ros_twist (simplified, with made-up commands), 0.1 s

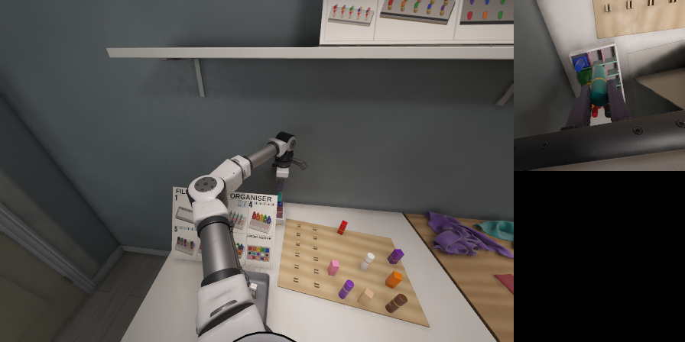R 863 -37 208, 0 0 -100, -100 3 0, 22. Base. Camera 258 9 712, 82 8 -57, 10 -99 0

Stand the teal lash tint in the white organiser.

twist: {linear: {x: 0.014, y: 0.220, z: -0.005}, angular: {x: 0.00, y: 0.00, z: 0.00}}
gripper: {position: 0.000}
cmd_vel: {linear: {x: 0.000, y: 0.000}, angular: {z: 0.00}}
